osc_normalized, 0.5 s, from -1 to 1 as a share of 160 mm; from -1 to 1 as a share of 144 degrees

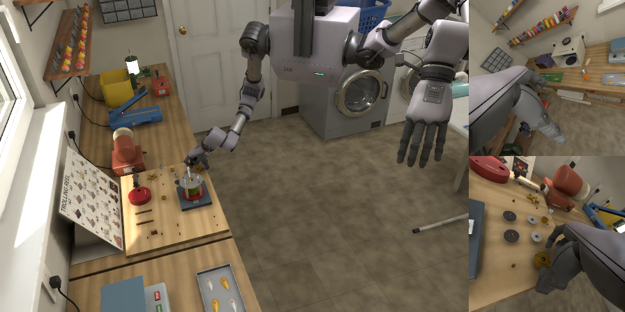R 226 -456 30, 0 -2 -100, 10 -99 2, 27, tips 16 17 108, 23 75 110, 5 44 74, -11 40 66, -27 38 60. L 592 425 635, 0 0 -100, -100 0 0, 96, tips 15 12 123, 26 -105 124, 5 -106 125, -16 -106 122, -40 -102 103. Base. Camera 1357 447 1127, -69 -42 -59, -48 88 -7

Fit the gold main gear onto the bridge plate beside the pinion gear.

[0.006, -0.004, -0.074, 0.000, 0.000, 0.000, 0.44, 0.000, 0.000, 0.000, 0.000, 0.000, 0.000, 0.000, 0.000, 0.000, 0.000, 0.000, 0.000, 0.000, 0.000, 0.000, 0.000, 0.000, 0.000, 0.000, 0.000, 0.000, -1.00, 0.000, 0.000, 0.000, 0.000, 0.000, 0.000, 0.000, 0.000, 0.000, 0.000, 0.000, 0.000, 0.000, 0.000, 0.000, 0.000, 0.000, 0.000]
